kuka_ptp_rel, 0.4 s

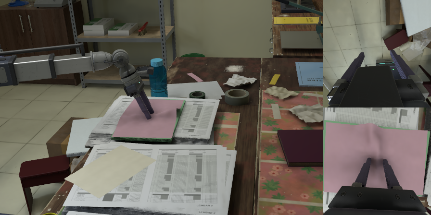R joints 68 113 113 -9 -69 -158, 290 -841 75, 1 -39 -92, -100 -3 0, 36. L joints 0 154 189 0 -90 0, 793 170 56, 0 0 -100, 0 -100 0, 80. Torso joints 565. Camera -1036 -1253 744, 87 24 -42, 23 -97 -7

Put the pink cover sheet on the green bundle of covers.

R: PTP_REL {A1 0.00, A2 0.0, A3 0.0, A4 0.00, A5 0.01, A6 -0.05}
R: GRIP(72.5)
